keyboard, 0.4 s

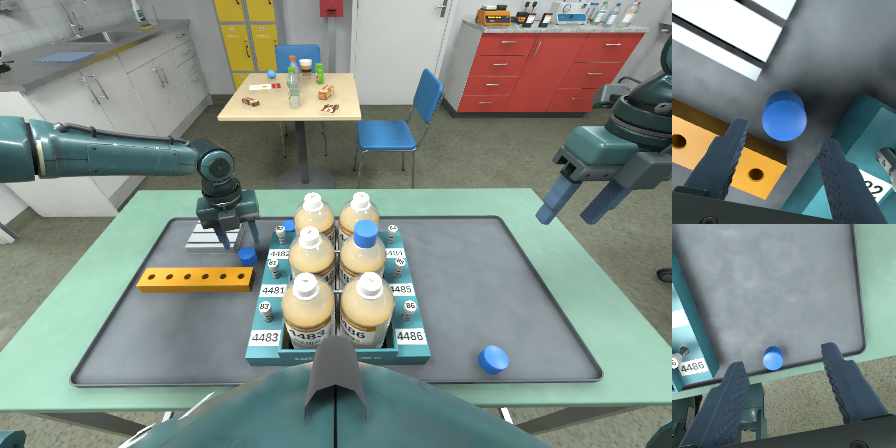R 334 254 275, 0 100 0, 100 0 1, 56. L -217 450 398, 0 100 0, 96 0 27, 54. Base. Head 0 45. Camera 529, 0 71 71, 100 0 0

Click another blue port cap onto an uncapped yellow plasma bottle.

L> f19 w1
